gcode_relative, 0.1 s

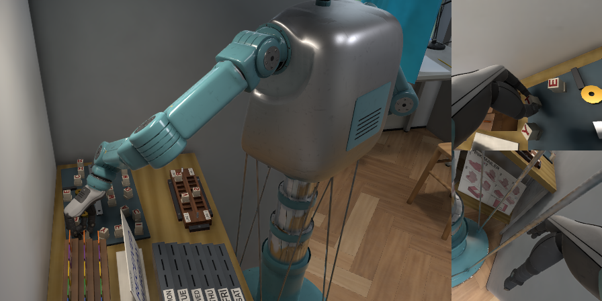R 161 -151 -5, -11 -10 -99, 76 63 -15, 96, tips 15 -12 123, 21 106 124, 4 106 125. L 270 599 37, -10 0 -100, 2 -100 0, 8, tips 15 -30 125, 16 -64 126, 6 -43 74. Base. Camera -578 987 869, 57 -63 -53, -71 -70 7

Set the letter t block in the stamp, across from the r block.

T2 G91 G1 X0.0 Y0.0 Z0.5 A0.0 B0.0 C0.0 S0.0
T2 M100 (thumb) 0.5 -3.2 -1.4
T2 M100 (index) 0.5 3.0 -1.4
